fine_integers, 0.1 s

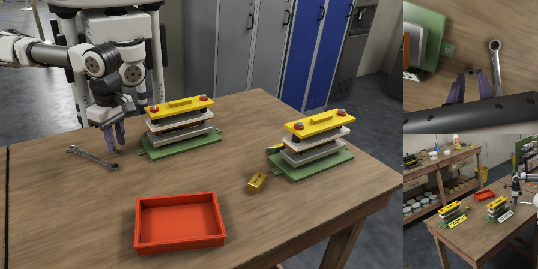R 590 -142 891, 0 -1 -100, 53 -85 1, 24. Base. Camera 1266 -254 1343, -74 40 -55, 47 88 1
58954,-14172,89061,30154,8562,41,2375,0,0,0

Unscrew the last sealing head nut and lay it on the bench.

59081,-13250,94057,30833,5554,37,2375,4,-2,-1
